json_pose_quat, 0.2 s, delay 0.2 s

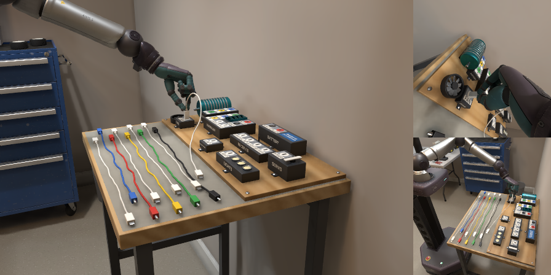R 633 198 890, 8 -46 -88, 100 1 8, 0, tips 12 38 124, 17 52 125, 6 43 70, -10 40 61, -21 39 55. Base. Camera 265 -842 1190, 36 87 -34, 92 -39 -2
{"arm": {"position": [0.633, 0.198, 0.890], "rotation": [0.197, 0.688, 0.684, -0.140], "gripper": 0.000, "thumb": [0.012, 0.038, 0.124], "index": [0.017, 0.052, 0.125], "middle": [0.006, 0.043, 0.070], "ring": [-0.010, 0.040, 0.061], "little": [-0.021, 0.039, 0.055]}, "base": [0.000, 0.000, 0.000]}

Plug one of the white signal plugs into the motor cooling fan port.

{"arm": {"position": [0.628, 0.214, 0.922], "rotation": [0.198, 0.688, 0.683, -0.144], "gripper": 0.009, "thumb": [0.015, 0.030, 0.125], "index": [0.015, 0.065, 0.125], "middle": [0.006, 0.044, 0.074], "ring": [-0.010, 0.039, 0.064], "little": [-0.021, 0.039, 0.058]}}
